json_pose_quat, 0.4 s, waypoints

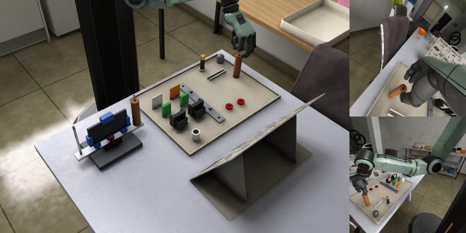R 223 588 910, -2 -2 -100, 82 57 -3, 39, tips 19 27 148, 31 85 150, 8 85 150, -13 48 80. Base. Camera 1455 265 1778, -70 3 -71, 4 100 1
{"arm": {"position": [0.223, 0.588, 0.910], "rotation": [0.005, -0.464, -0.886, 0.013], "gripper": 0.039, "thumb": [0.019, 0.027, 0.148], "index": [0.031, 0.085, 0.150], "middle": [0.008, 0.085, 0.150], "ring": [-0.013, 0.048, 0.080]}, "base": [0.000, 0.000, 0.000]}

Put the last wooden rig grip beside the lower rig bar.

{"arm": {"position": [0.223, 0.586, 0.877], "rotation": [0.005, -0.468, -0.884, 0.016], "gripper": 0.040}}
